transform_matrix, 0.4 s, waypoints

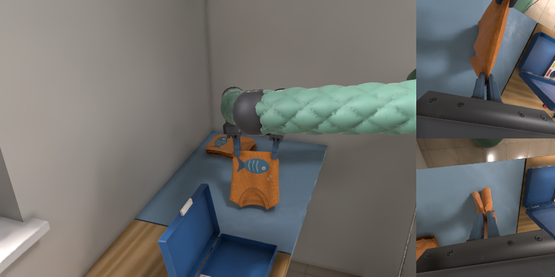R 591 -328 235, 9 14 -99, 1 99 14, 8. L 730 -330 234, -8 14 -99, 2 99 14, 7. Base. Camera 448 1051 1008, 25 -86 -45, -97 -25 -5
right matrix: -0.996 0.015 0.088 0.591 0.027 0.990 0.136 -0.328 -0.085 0.138 -0.987 0.235; gripper: 0.008
left matrix: -0.997 0.016 -0.076 0.730 0.006 0.990 0.139 -0.330 0.078 0.139 -0.987 0.234; gripper: 0.007
base: 0.000 0.000 0.000

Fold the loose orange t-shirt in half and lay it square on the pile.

left matrix: -0.997 0.016 -0.076 0.731 0.006 0.990 0.139 -0.330 0.077 0.139 -0.987 0.234
